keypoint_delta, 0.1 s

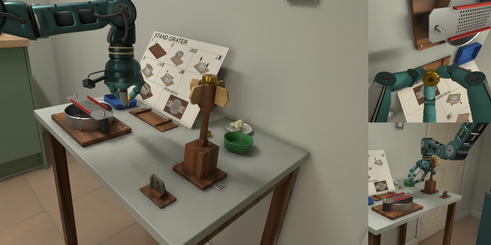R -149 275 739, -6 83 56, -13 -56 82, 21, tips 0 -17 152, 18 11 152, -16 9 152. Base. Camera 411, 3 42 91, 100 -7 0

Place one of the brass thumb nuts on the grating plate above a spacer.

R492509501516486522539501496t499510495i483496492m513495494 B500500500
